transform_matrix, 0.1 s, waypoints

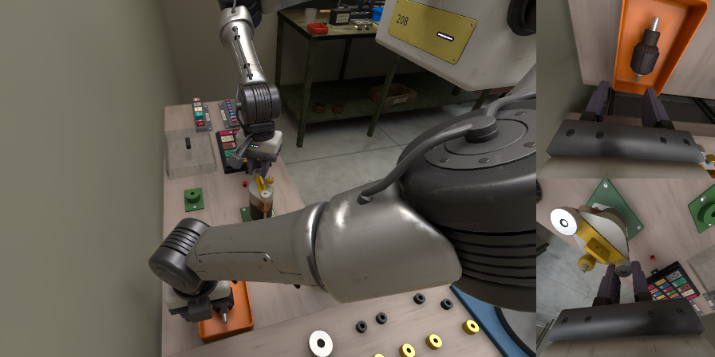R 422 -4 165, 0 0 -100, 84 -54 0, 21. L 589 264 101, 0 0 -100, -100 4 0, 50. Base. Camera 542 468 591, -21 -69 -69, -96 27 3
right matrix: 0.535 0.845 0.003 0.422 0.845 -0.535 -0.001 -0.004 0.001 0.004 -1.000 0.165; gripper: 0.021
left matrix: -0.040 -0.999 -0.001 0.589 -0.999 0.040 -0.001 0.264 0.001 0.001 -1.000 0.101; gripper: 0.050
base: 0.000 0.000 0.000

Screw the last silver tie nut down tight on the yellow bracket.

right matrix: 0.889 0.458 0.002 0.417 0.458 -0.889 -0.003 0.001 0.000 0.004 -1.000 0.165; gripper: 0.031
left matrix: -0.039 -0.999 0.004 0.589 -0.999 0.039 -0.014 0.264 0.014 -0.005 -1.000 0.102
